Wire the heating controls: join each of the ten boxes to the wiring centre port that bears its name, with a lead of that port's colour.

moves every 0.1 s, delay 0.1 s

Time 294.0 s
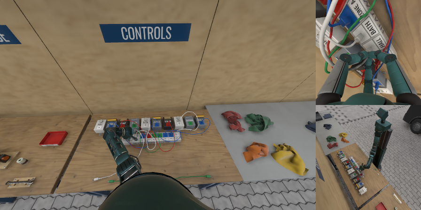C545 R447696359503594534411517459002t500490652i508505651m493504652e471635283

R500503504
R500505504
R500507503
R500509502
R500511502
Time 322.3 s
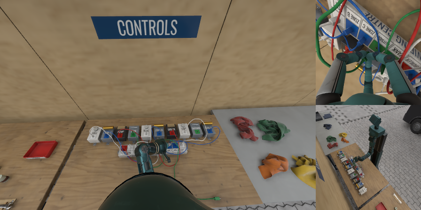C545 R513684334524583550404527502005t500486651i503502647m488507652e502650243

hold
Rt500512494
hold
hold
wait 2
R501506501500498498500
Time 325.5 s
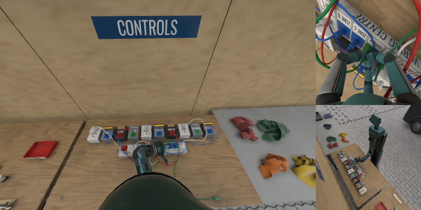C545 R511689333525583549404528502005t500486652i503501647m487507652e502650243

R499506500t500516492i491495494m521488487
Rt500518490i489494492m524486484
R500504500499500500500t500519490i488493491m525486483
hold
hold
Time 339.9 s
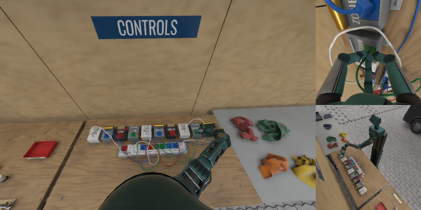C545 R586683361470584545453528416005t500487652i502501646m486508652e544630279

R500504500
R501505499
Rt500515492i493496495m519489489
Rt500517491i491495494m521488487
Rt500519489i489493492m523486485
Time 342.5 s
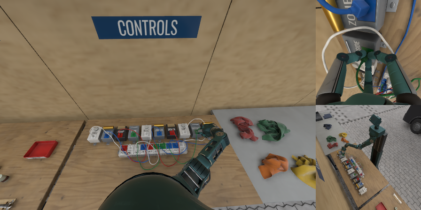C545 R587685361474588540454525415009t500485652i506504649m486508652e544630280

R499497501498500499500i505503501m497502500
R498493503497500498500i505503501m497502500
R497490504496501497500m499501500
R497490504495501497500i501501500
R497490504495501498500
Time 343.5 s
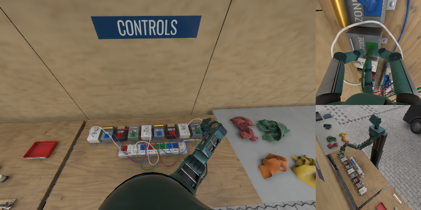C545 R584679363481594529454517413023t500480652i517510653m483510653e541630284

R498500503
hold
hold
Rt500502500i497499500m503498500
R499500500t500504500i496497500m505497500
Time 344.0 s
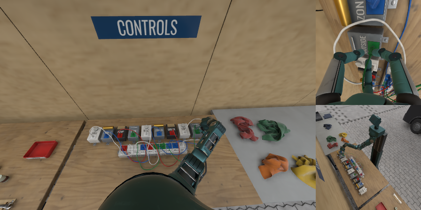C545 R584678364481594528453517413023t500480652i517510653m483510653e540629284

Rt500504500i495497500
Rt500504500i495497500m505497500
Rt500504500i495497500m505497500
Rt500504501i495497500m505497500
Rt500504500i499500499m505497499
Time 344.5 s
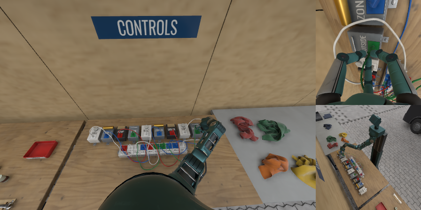C545 R583678364481594528453517413010t500485652i512507653m489506653e540629284

Rt500505500i500500499m501499499
Rt500506500
Rt500501499i499499499m503498498
Rt500509495i487493494m515491492
Rt500517489i477487485m526485483
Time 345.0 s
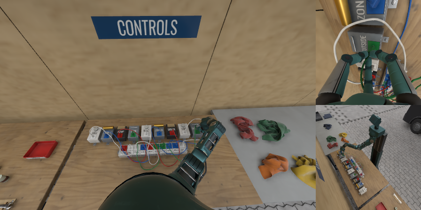C545 R583678364481594528453517413006t500490653i511506652m490506653e540629284

Rt500519488i475486482m527484480
Rt500521486i473484479m530483477
R500501501t500523484i471483476m532482474
R501501499t500519488i476486482m527484480
R502501497t500515491i481489487m523487485
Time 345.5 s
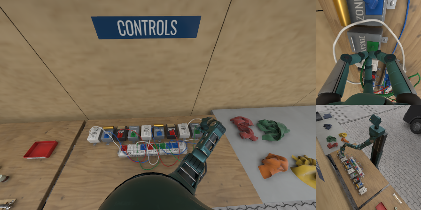C545 R584678364482594528454517413002t500491652i508505652m491505653e540629285

R502503497t500511494i488493492m518490489
R501504498t500510494i489494493m517490490
Rt500511494i488493492m518490489
R500504499t500512493i487492491m519489488
Rt500513493i486492491m520488488
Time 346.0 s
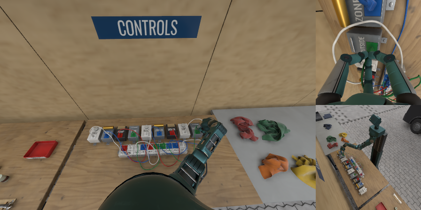C545 R585678363481594529453517413001t500491652i506504651m491505653e541629284

Rt500514492i485491489m521488486
Rt500515492i484491489m522487486
R499505500t500516491i483490488m523487485
R500507499i482489487m524486484
R500509498t500517490i481489486m525486483
R499511498t500518489i480488485m526485481
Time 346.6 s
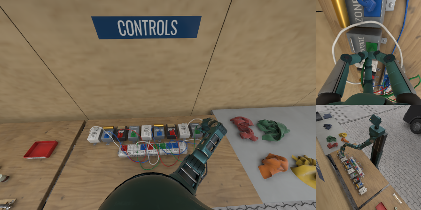C545 R585678363481594529453518413001t500491652i506504651m491505653e541629284

R498513499m527485481
R498514499t500519488i478487483m528484479
R498515499t500520488
Rt500521487i477486482m529483478
Ri476486481m530483477
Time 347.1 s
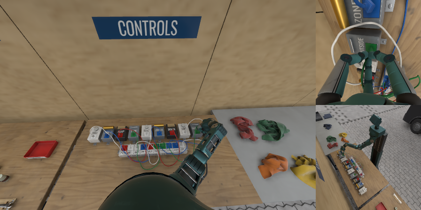C545 R586679363482594530453519414001t500491652i506504651m491505653e542630285

R497514500t500522486i475486480m531482476
Rt500523485i474485478m532482474
R497515500m533481473
R496516500t500524484i473484476m533481472
R496517500t500525483i472484475m534480471
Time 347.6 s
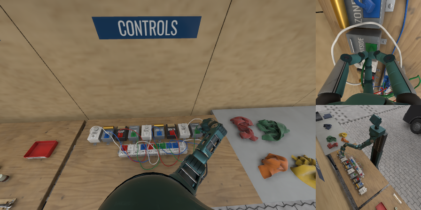C545 R586679363482594530453519414000t500491652i506503650m491505652e542630285

R496518500
R497518499
hold
R498515499
hold
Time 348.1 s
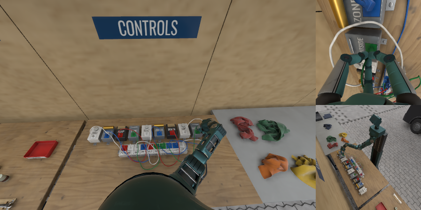C545 R585680363482594530453519414000t500492651i506503650m491505652e542630284

hold
R499508499
R500503500499500500500i472484476
R500501500500500500500t500517489i480489484m525486481
R500500499t500500497i498499496m506496494
R500499499t500489501i511506502m492505500
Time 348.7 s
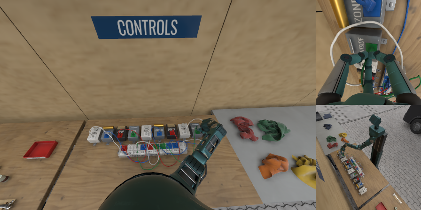C545 R585679362482594530453519414001t500491652i506503650m491505652e540630283

R500498500t500487501i513508502m489506500
R500495500t500487502i514508504m488507501
R500494500t500495501i507504502m491505501
R500490499i502501501m494503501
R501484498t500501500
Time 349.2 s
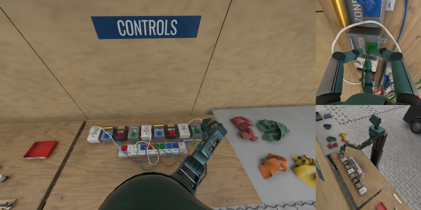C545 R585678362482594530453519413030t500477653i520511653m479512652e540630283

R502476496
R503470495m500500501
R503466495m501500500
R505466493m503498500
R517470484500502500500
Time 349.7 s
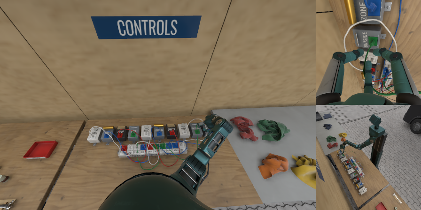C545 R586664360482594530453519414030t500478653i519511653m478513653e542630283

R530473474501504499500m503498500
R541476465501507499500
R546477460502510499500
R548477458503512498500
R548478458503512497500
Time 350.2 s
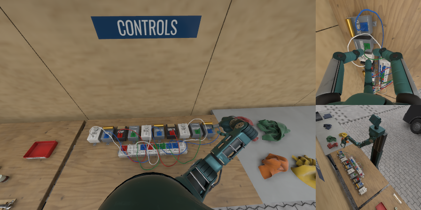C545 R604651345487593534444522420027t500478653i519511653m481511653e550627278

R548479458502513497500
R548480458502513497500
R548480457503514496500
R547481458503513496500
R542483463502511497500
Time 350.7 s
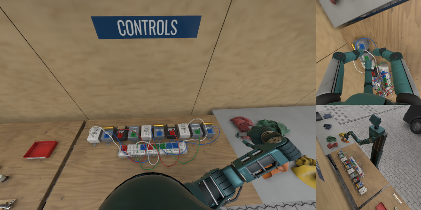C545 R629640323501591541429529436027t500478653i519511653m481511653e560622268

R534486471502508498500
R522491481501505499500
R511495490
R504498497
R501499499
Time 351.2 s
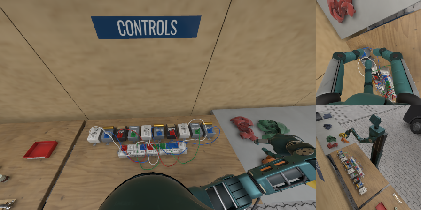C545 R642635312507590542423532444027t500478653i519511653m481511653e567617262

hold
hold
hold
hold
hold
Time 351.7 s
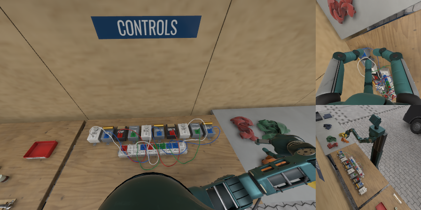C545 R642635312507590542423532444027t500478653i519511653m481511653e567617262

hold
hold
hold
hold
hold
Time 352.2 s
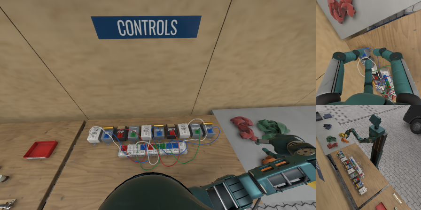C545 R642635312507590542423532444027t500478653i519511653m481511653e567617262

done
